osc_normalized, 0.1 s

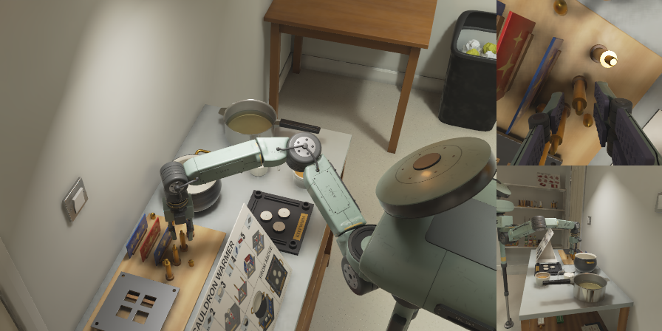R 779 82 90, 1 0 -100, -73 -68 0, 34. Base. Camera 46 905 1506, 36 -59 -72, -86 -51 -1

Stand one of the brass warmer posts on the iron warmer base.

[-0.003, 0.005, -0.021, 0.000, 0.000, 0.000, 0.87, 0.000, 0.000, 0.000]
